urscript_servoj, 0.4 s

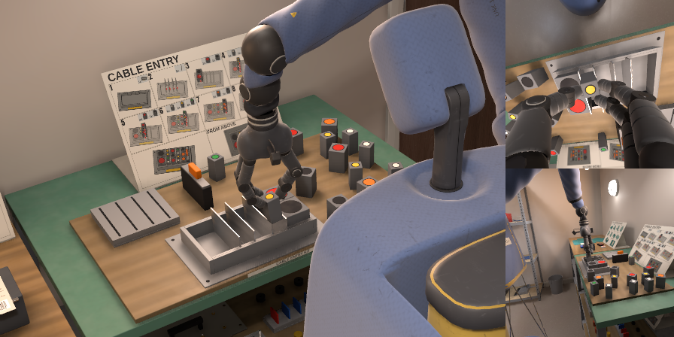R joints 126 19 -114 121 -67 19 112, 625 -4 1017, 9 -5 -99, 23 97 -3, 22, tips 0 -24 177, 15 23 178, -15 19 178. Torso joints 618. Camera -682 598 1972, 78 -34 -53, -44 -90 -7
servoj([2.1999, 0.3249, -1.9869, 2.1064, -1.1723, 0.3331, 1.9618])
rq_move(218)
set_thumb([0.000, -0.024, 0.177])
set_index([0.015, 0.023, 0.178])
set_middle([-0.015, 0.019, 0.178])
set_torso([0.618])

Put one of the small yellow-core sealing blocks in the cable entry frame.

servoj([2.1417, 0.4053, -1.9878, 2.1446, -1.1076, 0.2538, 1.9526])
rq_move(243)
set_thumb([0.000, -0.021, 0.176])
set_index([0.015, 0.019, 0.177])
